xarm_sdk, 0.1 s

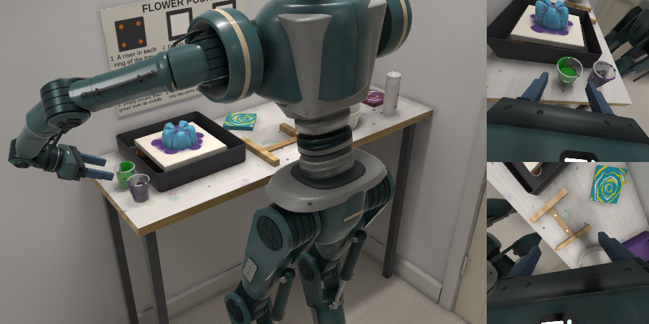R 340 -164 224, 4 8 -100, 91 -41 0, 110. L 405 378 70, -12 -86 -49, -99 13 0, 72. Base. Camera -763 720 758, 71 -48 -51, -57 -82 -3
right.set_servo_cartesian([340.5, -164.1, 223.8, 179.9, -5.0, 65.8])
right.set_gripper_position(849)
left.set_servo_cartesian([404.7, 377.5, 70.1, -179.5, -60.7, -98.2])
left.set_gripper_position(555)
base.move(0.0, 0.0, 0.0)

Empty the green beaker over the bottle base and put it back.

left.set_servo_cartesian([404.8, 377.4, 70.2, -179.5, -60.7, -98.2])
